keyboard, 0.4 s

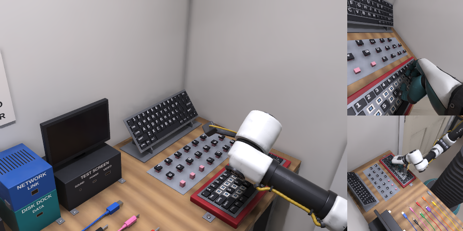R 204 520 651, 2 100 6, 26 -6 96, 13, tips 17 27 107, 18 67 107, 7 43 74, -10 40 66, -21 39 60. Base. Camera 1360, 3 49 87, 100 -5 0

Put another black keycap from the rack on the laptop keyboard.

> a19 r1 w19 k1 q16
